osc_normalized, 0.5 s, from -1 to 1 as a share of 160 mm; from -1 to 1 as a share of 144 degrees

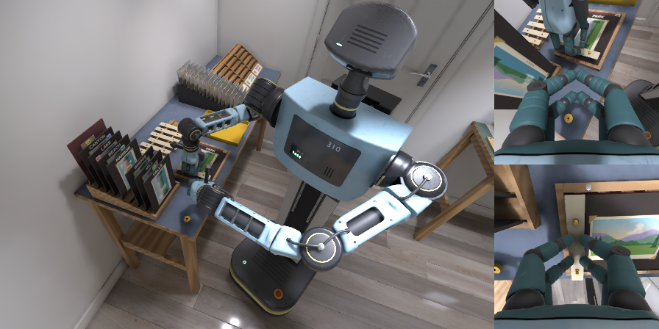R 216 -425 855, 0 -1 -100, -93 -38 0, 7, tips 19 -12 130, 19 11 130, -19 12 129, -19 -11 130. L 292 -293 939, -36 -66 -66, -75 63 -23, 0, tips 19 6 130, 19 -7 131, -19 -6 130, -19 7 130. Base. Camera 638 140 1667, -56 -39 -73, -66 74 11

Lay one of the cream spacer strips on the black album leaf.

[0.001, -0.002, -0.133, -0.002, 0.003, 0.000, 1.00, 0.000, 0.000, 0.000, 0.000, 0.000, 0.000, 0.000, 0.000, 0.000, 0.000, 0.000, 0.000, 0.000, 0.000, 0.000, 0.000, 0.000, 0.000, 1.00, 0.000, 0.000, 0.000, 0.000, 0.000, 0.000, 0.000, 0.000, 0.000, 0.000, 0.000, 0.000, 0.000, 0.000, 0.000]
